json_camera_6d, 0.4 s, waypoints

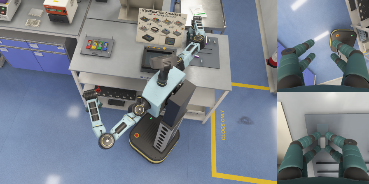R 493 -507 2161, -3 49 87, 99 12 -3, 8, tips 19 -12 131, 19 12 131, -19 12 131, -19 -12 131. L -307 126 1633, -3 48 87, 63 -67 39, 38, tips 19 27 131, 19 -27 131, -19 -27 131, -19 27 131. Base. Camera 1660, 3 -48 -88
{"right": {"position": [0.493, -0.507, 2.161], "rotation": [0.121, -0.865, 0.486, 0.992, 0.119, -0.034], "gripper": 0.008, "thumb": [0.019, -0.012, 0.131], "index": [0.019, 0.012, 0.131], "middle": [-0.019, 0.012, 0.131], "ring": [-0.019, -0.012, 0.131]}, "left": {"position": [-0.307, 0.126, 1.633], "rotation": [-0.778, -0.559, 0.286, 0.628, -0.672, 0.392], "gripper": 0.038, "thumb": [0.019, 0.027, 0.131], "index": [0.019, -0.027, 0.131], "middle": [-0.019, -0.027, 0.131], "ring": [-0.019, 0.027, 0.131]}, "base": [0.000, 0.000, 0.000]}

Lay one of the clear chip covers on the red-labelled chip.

{"right": {"position": [0.503, -0.533, 2.104], "rotation": [0.121, -0.866, 0.486, 0.992, 0.120, -0.034], "gripper": 0.000, "thumb": [0.019, -0.007, 0.129], "index": [0.019, 0.004, 0.128], "middle": [-0.019, 0.004, 0.127], "ring": [-0.019, -0.003, 0.127]}, "left": {"position": [-0.307, 0.125, 1.633], "rotation": [-0.778, -0.559, 0.286, 0.628, -0.673, 0.391], "gripper": 0.037, "thumb": [0.019, 0.027, 0.131], "index": [0.019, -0.027, 0.131], "middle": [-0.019, -0.027, 0.131], "ring": [-0.019, 0.028, 0.131]}, "base": [0.000, 0.000, 0.000]}
